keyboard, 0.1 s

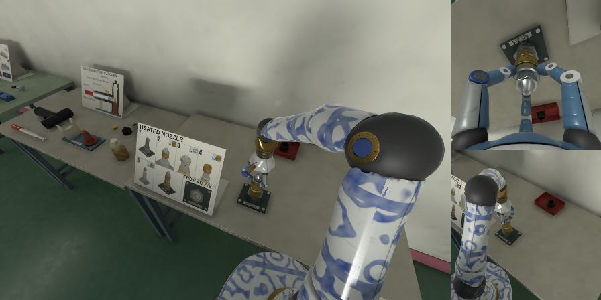R 131 603 432, 0 100 1, -23 -1 97, 38, tips 0 -26 146, 24 14 146, -23 14 146. Base. Camera 752, 0 71 70, 100 0 0

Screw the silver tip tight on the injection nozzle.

> e12 x15
